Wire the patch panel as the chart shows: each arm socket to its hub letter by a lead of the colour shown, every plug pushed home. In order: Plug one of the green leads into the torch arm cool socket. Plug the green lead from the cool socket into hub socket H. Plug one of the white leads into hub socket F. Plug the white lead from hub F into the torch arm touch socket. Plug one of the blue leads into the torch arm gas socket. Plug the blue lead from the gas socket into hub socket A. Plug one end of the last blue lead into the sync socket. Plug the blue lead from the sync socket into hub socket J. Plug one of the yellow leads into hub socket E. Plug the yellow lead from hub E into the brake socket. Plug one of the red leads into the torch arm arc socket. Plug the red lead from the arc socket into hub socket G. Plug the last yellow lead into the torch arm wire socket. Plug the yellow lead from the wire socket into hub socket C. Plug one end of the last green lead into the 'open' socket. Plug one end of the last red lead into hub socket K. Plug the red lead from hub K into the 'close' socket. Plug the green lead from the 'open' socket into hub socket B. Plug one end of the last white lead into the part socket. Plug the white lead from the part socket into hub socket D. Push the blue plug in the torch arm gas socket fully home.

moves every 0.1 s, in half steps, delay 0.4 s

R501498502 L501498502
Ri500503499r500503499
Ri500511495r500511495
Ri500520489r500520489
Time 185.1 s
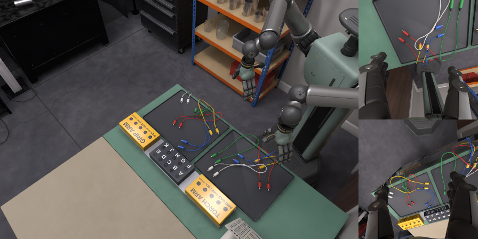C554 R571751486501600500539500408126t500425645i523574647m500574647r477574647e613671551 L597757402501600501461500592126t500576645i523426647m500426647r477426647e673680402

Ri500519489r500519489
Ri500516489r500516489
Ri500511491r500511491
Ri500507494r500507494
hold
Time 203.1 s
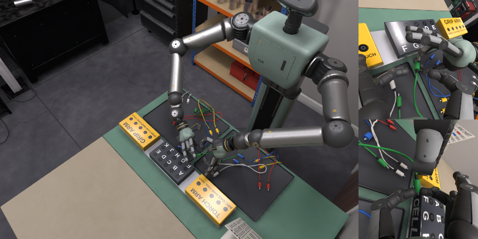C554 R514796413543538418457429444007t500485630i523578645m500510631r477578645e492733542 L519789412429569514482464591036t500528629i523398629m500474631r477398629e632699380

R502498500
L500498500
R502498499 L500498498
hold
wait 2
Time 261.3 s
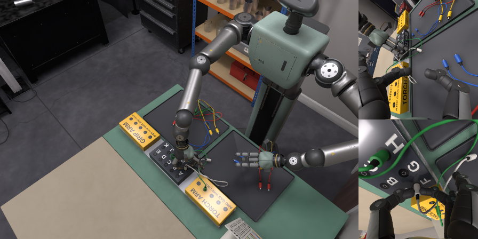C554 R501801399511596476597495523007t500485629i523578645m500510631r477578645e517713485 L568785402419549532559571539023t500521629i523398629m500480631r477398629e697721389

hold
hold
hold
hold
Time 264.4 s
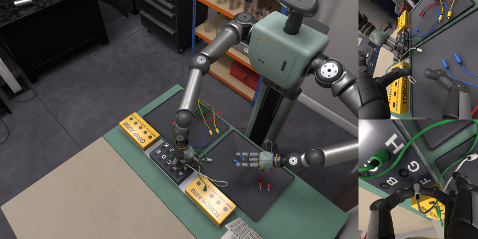C554 R501801399511596476597495523007t500485629i523578645m500510631r477578645e517713485 L568785402419549532559571539023t500521629i523398629m500480631r477398629e697721389

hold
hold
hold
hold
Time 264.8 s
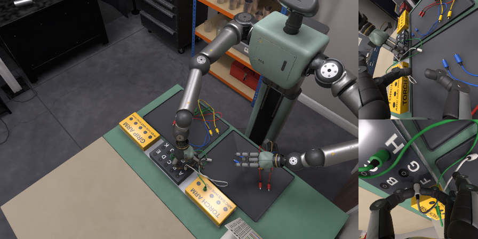C554 R501801399511596476597495523007t500485629i523578645m500510631r477578645e517713485 L568785402419549532559571539023t500521629i523398629m500480631r477398629e697721389

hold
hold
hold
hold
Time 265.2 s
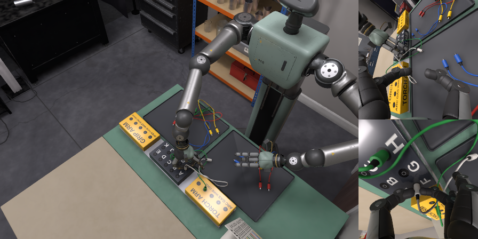C554 R501801399511596476597495523007t500485629i523578645m500510631r477578645e517713485 L568785402419549532559571539023t500521629i523398629m500480631r477398629e697721389

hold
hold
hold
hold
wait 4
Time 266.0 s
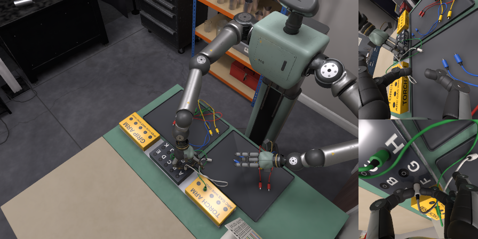C554 R501801399511596476597495523007t500485629i523578645m500510631r477578645e517713485 L568785402419549532559571539023t500521629i523398629m500480631r477398629e697721389

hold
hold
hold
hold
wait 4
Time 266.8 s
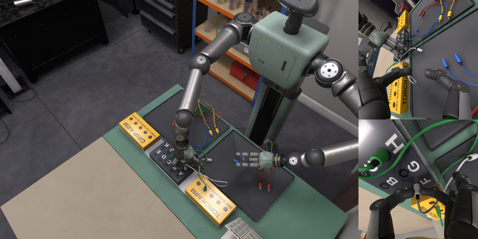C554 R501801399511596476597495523007t500485629i523578645m500510631r477578645e517713485 L568785402419549532559571539023t500521629i523398629m500480631r477398629e697721389

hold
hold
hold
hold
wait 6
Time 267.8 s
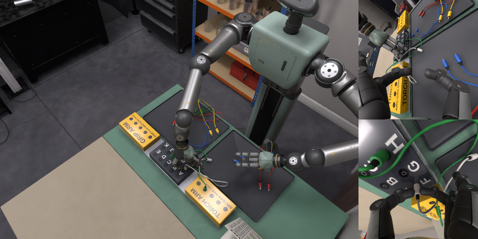C554 R501801399511596476597495523007t500485629i523578645m500510631r477578645e517713485 L568785402419549532559571539023t500521629i523398629m500480631r477398629e697721389

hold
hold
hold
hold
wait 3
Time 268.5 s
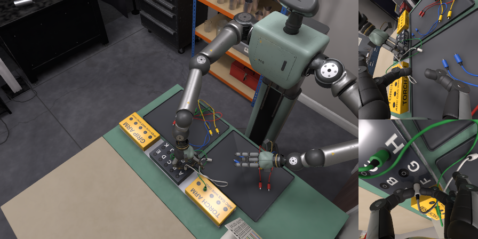C554 R501801399511596476597495523007t500485629i523578645m500510631r477578645e517713485 L568785402419549532559571539023t500521629i523398629m500480631r477398629e697721389

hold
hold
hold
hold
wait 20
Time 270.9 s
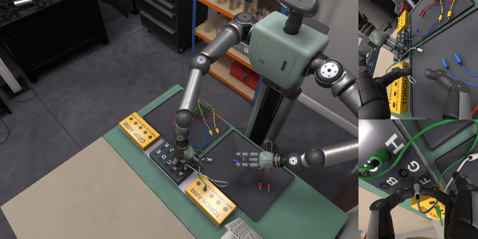C554 R501801399511596476597495523007t500485629i523578645m500510631r477578645e517713485 L568785402419549532559571539023t500521629i523398629m500480631r477398629e697721389

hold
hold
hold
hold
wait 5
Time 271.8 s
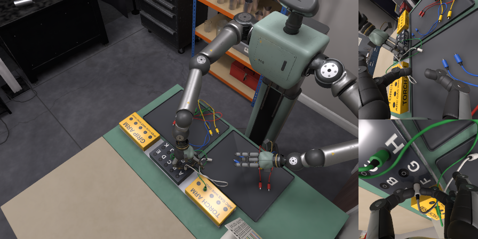C554 R501801399511596476597495523007t500485629i523578645m500510631r477578645e517713485 L568785402419549532559571539023t500521629i523398629m500480631r477398629e697721389

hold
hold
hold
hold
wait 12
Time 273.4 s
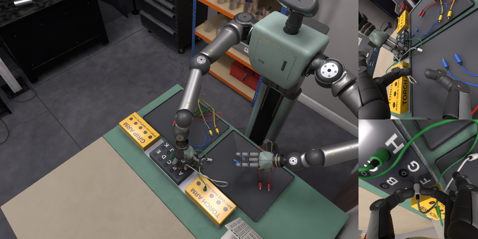C554 R501801399511596476597495523007t500485629i523578645m500510631r477578645e517713485 L568785402419549532559571539023t500521629i523398629m500480631r477398629e697721389

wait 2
Rt500519487m500470476
Rt500516490i500504498m500476481r500505498
Rt500505496i500513493m500491492r500513493
Rt500496500i500519489m500506498r500522486
Rt500494501m500510499r500519487
Rt500494501i500512491m500511500r500513490
Ri500508494m500507501
Rt500498500m500502501r500502498
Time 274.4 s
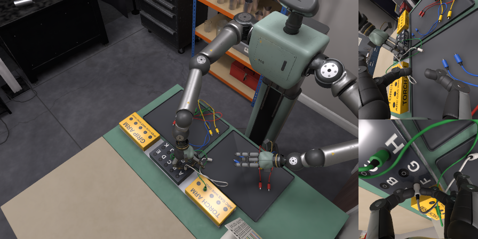C554 R501801399511596476597495523008t500484629i523586641m500510631r477586641e517713485 L568785402419549532559571539023t500521629i523398629m500480631r477398629e697721389

hold
hold
Rt500501500m500499500
Rt500501500
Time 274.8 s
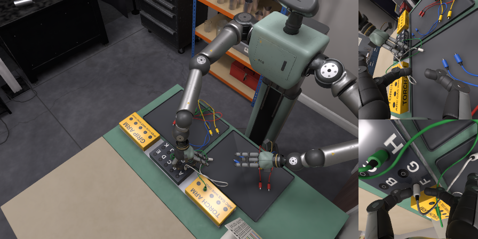C554 R501801399511597476597495523024t500479629i523602630m500520630r477602629e517713485 L568785402419549532559571539023t500521629i523398629m500480631r477398629e697721389

Ri500502498
R500492508
R500486510
R498468518
R495450528
R494428534
R496412534500502498500e474448531
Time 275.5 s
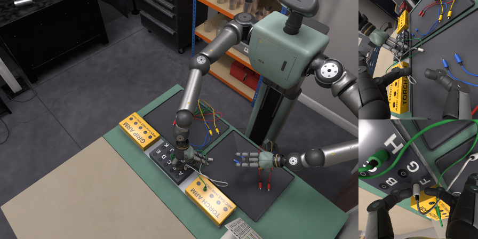C554 R501801400511597476597495523022t500479629i523601631m500519631r477602629e516712486 L568785402419549532559571539023t500521629i523398629m500480631r477398629e697721389

R510440527504518499500e483466519
R528484519509542498500e494488507
R546514515509562498500e500498500
R554518515508578500500e505494495
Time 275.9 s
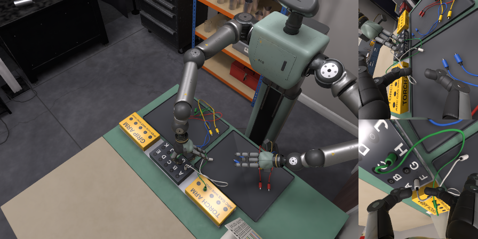C554 R499788404511596476597495523022t500479629i523601631m500519631r477602629e508703494 L568785402419549532559571539023t500521629i523398629m500480631r477398629e697721389

R557518518506586499500e514488485
R557520520506588501500e523490475
R557514518501588502500e525482473
R559522520499588504500e531496466
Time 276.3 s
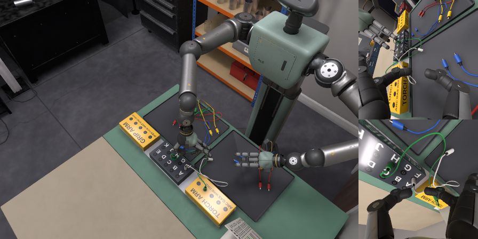C554 R506785408503598479599494486022t500479629i523601631m500519631r477602629e507701496 L568785402419549532559571539023t500521629i523398629m500480631r477398629e697721389

R557520518495586505500e535492465
R557520518493586504500e545482459
R545530517493570504500e544488461
R536544513493552504500e537508468
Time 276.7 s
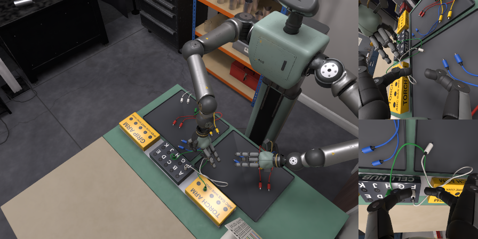C554 R519789412489598484570496428022t500479629i523601631m500519631r477602629e511698491 L568785402419549532559571539023t500521629i523398629m500480631r477398629e697721389

R522546509493534502500
R509538506496518501500
R501524504
R501508504500502500500
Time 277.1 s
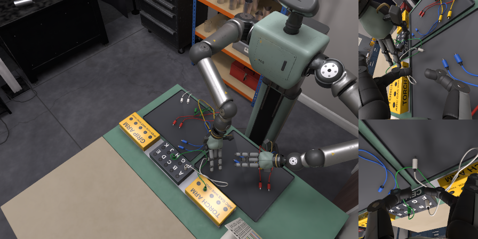C554 R529796415477597489520494402022t500479629i523601631m500519631r477602629e520697483 L568785402419549532559571539023t500521629i523398629m500480631r477398629e697721389

hold
hold
R505516503500494500500
R509536504500490500500
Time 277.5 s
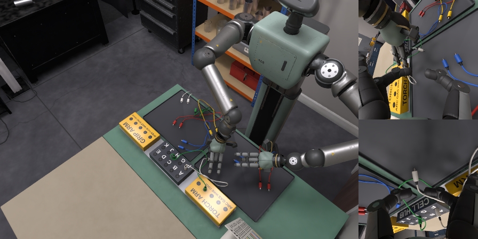C554 R531803416475596490508492401022t500479629i523601631m500519631r477602629e521701482 L568785402419549532559571539023t500521629i523398629m500480631r477398629e697721389

R509548504500492500500
R505548503500494500500
R501540504
R501526502498498500500
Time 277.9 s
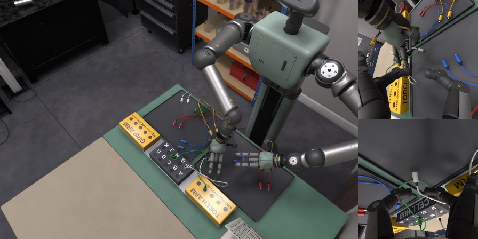C554 R532806416475596490510492401022t500479629i523601631m500519631r477602629e521703481 L568785402419549532559571539023t500521629i523398629m500480631r477398629e697721389

R501514504
hold
Rt500499501
Rt500498502
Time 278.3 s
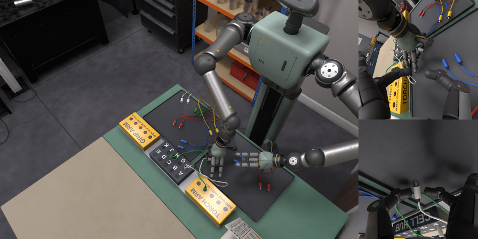C554 R533815416476596490514493401022t500479629i523601631m500519631r477602629e522709480 L568785402419549532559571539023t500521629i523398629m500480631r477398629e697721389

R500502502t500499502i500502498m500498500
R500500502t500503502m500495500
R498498501m500495500
R496500501t500504501m500495500
R496504501t500503501m500495500
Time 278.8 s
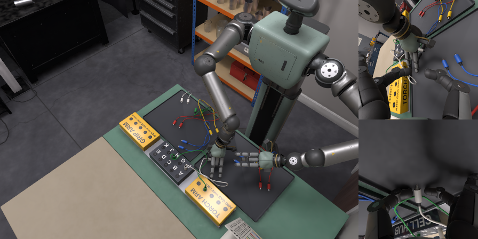C554 R533816416476596489514492401021t500480628i523601631m500519631r477602629e522709481 L568785402419549532559571539023t500521629i523398629m500480631r477398629e697721389

Rt500503501m500495500
Rt500500499i500502498m500495497r500500501
Rt500507495i500499501m500484489r500497503
Rt500513491i500496503m500476481r500494505
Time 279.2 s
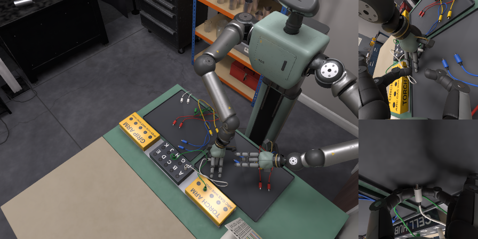C554 R533816416476596489514492401012t500484628i523600631m500513631r477602629e522709481 L568785402419549532559571539023t500521629i523398629m500480631r477398629e697721389

Rt500515491i500494505m500475481r500494505
Rt500516491i500493505m500475481r500494505
Rm500475482r500494505
Ri500494505r500493505
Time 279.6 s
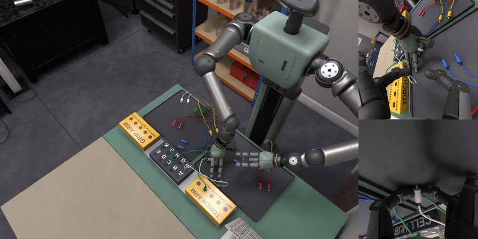C554 R533816416476596489514492401007t500485626i523599633m500510629r477600632e522709481 L568785402419549532559571539023t500521629i523398629m500480631r477398629e697721389

Ri500494505r500493505 Lt500502501m500498500
R499494506 Lt500505501m500495500
R499486506i500493505m500474481r500495503 Lt500506500m500494499
R499476504e505480495 Lm500496500
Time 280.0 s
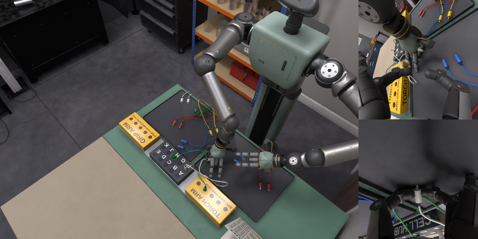C554 R533816416476596488514491401007t500486626i523597634m500511629r477593637e522709481 L568785402419549532559571539023t500521629i523398629m500480631r477398629e697721389

R501466502t500512494i500496503m500478485
R501454502t500509496m500483490r500497502 Lm500499500
R501444504500498502500t500506498m500487493r500496502 L499496504501500496500
R505434503499488504500r500498501 L494486501513502487500
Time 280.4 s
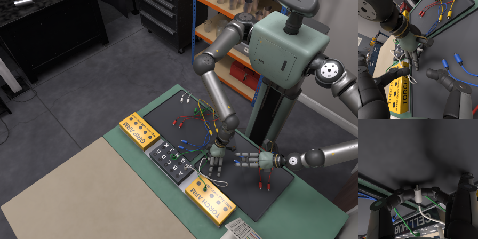C554 R532814416476596489514492401007t500486627i523589640m500511629r477586642e521707481 L568785402419549532559571539033t500526629i523398629m500475631r477398629e697721389

R511434505501474506500 L486474497527504474500
R521446507502454511500r500499500 L481464491535506457500
R529462509500436516500e500454510 L478456491542506446500
R533474510501426523500t500508496m500486491e507454506 L478454491541504440500e381488457
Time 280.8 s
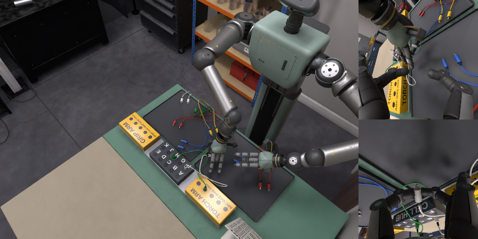C554 R533802416475596487518492402008t500485628i523588641m500511630r477582644e520699483 L568784402422551535562566542035t500527629i523398629m500474631r477398629e696721388

R535478510502422527500t500510494i500501499m500483489r500498501e512460501 L478454491538502437500
R537478509501424529500t500512493m500480487r500497501e515464497 L480452491532502436500e351454470
R536480511503426532500t500513492m500478484e519466496 L478458499528502435500e339428484
R534480512504428536500t500515491i500498501m500476482e527466492 L471474518520500441500e350428499
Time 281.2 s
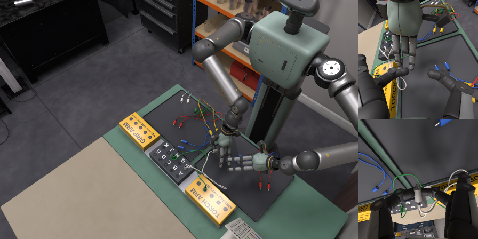C554 R539793417472593475560497420008t500485628i523588641m500511630r477581644e520689485 L564776400445563554581525553036t500528629i523398629m500474631r477398629e677721381

R535480510501430537500t500516490i500496502m500474480e529468491 L465498541514500452500e374450513
R533482510502440535500i500496502e531472491 L470526559507500473500e423480510
R529484509502450533500t500515491i500496502m500476482r500499500e529478489 L475538562e470508505
R521488505502464525500t500513492i500495502m500478484e520486493 L484532550
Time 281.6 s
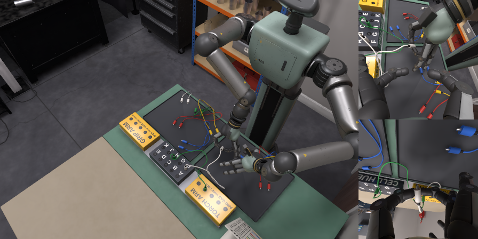C554 R546788418468586460592518465007t500486627i523588640m500510630r477578645e524680484 L559768400476568569581475553036t500528629i523398629m500474631r477398629e647708377

R514494503502476517500t500509495i500494503m500483489r500497502e514492495 L490522535
R505496503500488508500t500506497i500494503m500487493 L493512519
Ri500495502r500499501
Ri500498501m500487492r500500499 L499500504500500500500
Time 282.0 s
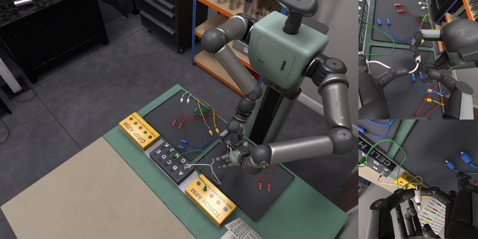C554 R552785419467579448592540502007t500486627i523583643m500510630r477577645e531675482 L554775412485569571577463552036t500528629i523398629m500474631r477398629e637708379

hold
L501498502
Rr500502499
hold
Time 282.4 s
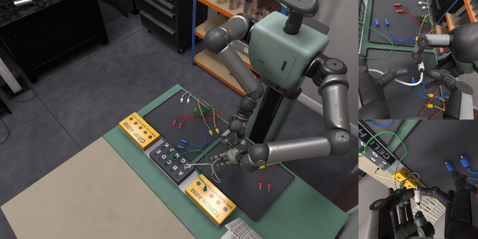C554 R553785419467578446590544507008t500485628i523576646m500511631r477575646e532674481 L552777414484569571577463552036t500528629i523398629m500474631r477398629e637709379

hold
hold
hold
R494498499489492502500 L514484477496496507500
R489496493479484503500 L527470449490492516500
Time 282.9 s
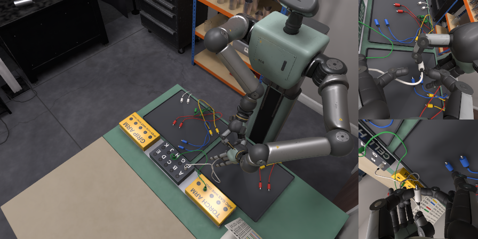C554 R553785419467578447590543507008t500485628i523577646m500511631r477577645e532674481 L553777413484568571577463552036t500528629i523398629m500474631r477398629e637709379

R486494488471482508500t500508496i500501499m500486491r500501500 L536458426487490521500
R483492486464484512500m500487492 L541452415486488525500
R481492485463492518500t500509495m500484489e478546497 L543450407483486527500e587478498
R481492485466500523500t500511494m500482487e483574484 L538456417484488525500
R485494486474506525500t500513493m500479485e484600482 L513478456488492518500
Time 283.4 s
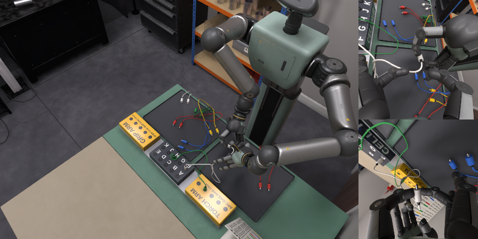C554 R551784417470569434588547509008t500485628i523577646m500511630r477577645e528676483 L557771403474571566577475558036t500528629i523398629m500474631r477398629e649707377

R486494488479510526500t500514492m500477483e476638490 L486500497491494510500
R492496490482510522500t500516490m500475480e468670513 L472510516494496507500
R498498491488510518500m500474479e458690547 L469514526497496505500
R491498496494512517500e468672566 L469516534
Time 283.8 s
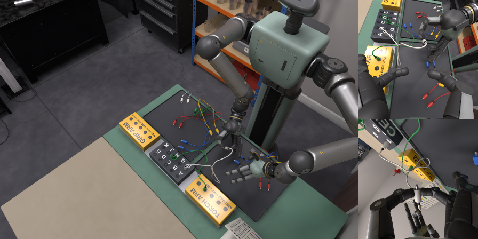C554 R547782412462546419579561498007t500485628i523578645m500510630r477578645e523690482 L564763386456571555575495566036t500528629i523398629m500474631r477398629e665704377

R483498502496514518500e494626550 L470518538500500500500
R489496502496512518500e510578525 L471518536
R495494497496514518500e516548510 L468522538
R494494492499518522500 L462528546
